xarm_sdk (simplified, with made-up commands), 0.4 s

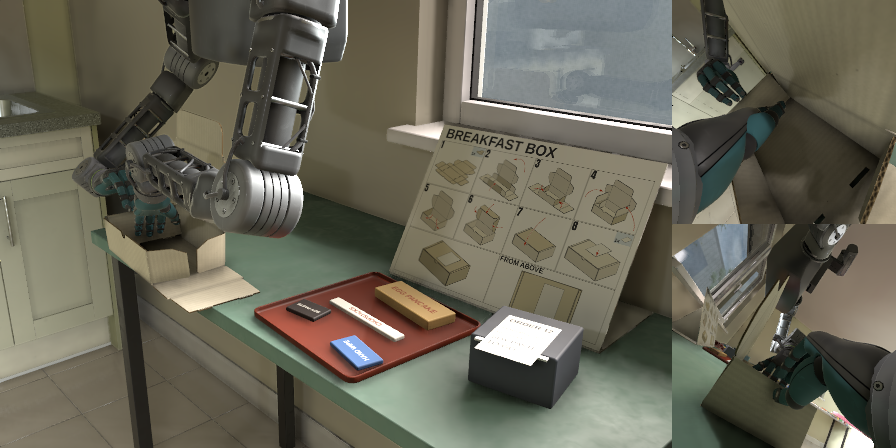R 153 -290 876, -9 83 -55, -6 54 84, 16, tips 15 32 124, 21 63 126, 4 63 125, -12 63 121. L 152 -132 829, 2 12 -99, 14 98 12, 29, tips 55 -104 74, 27 -144 97, 6 -152 103, -18 -145 97. Base. Camera 507 1123 1330, -48 -81 -33, -86 51 0
right.set_servo_cartesian([153.4, -289.7, 876.4, 123.2, 0.0, -174.0])
right.set_gripper_position(144)
right.move_thumb(15.3, 31.7, 124.3)
right.move_index(20.8, 62.9, 125.7)
right.move_middle(4.2, 62.9, 125.3)
right.move_ring(-12.4, 63.5, 121.4)
left.set_servo_cartesian([152.1, -132.4, 828.8, 172.9, 0.4, 171.8])
left.set_gripper_position(255)
left.move_thumb(55.0, -104.1, 73.9)
left.move_index(26.8, -143.7, 97.0)
left.move_middle(5.6, -151.9, 103.4)
left.move_ring(-18.1, -145.3, 97.2)
base.move(0.0, 0.0, 0.0)

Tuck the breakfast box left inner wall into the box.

right.set_servo_cartesian([154.0, -290.2, 875.9, 123.1, 0.1, -174.1])
right.set_gripper_position(157)
right.move_thumb(15.4, 31.1, 124.3)
right.move_index(20.8, 63.1, 125.7)
right.move_middle(4.3, 63.1, 125.4)
right.move_ring(-12.4, 63.6, 121.5)
left.set_servo_cartesian([155.6, -149.9, 827.9, 172.4, 0.4, 171.0])
left.set_gripper_position(254)
left.move_index(26.7, -143.8, 97.1)
left.move_middle(4.6, -150.9, 104.4)
left.move_ring(-18.4, -145.1, 97.1)
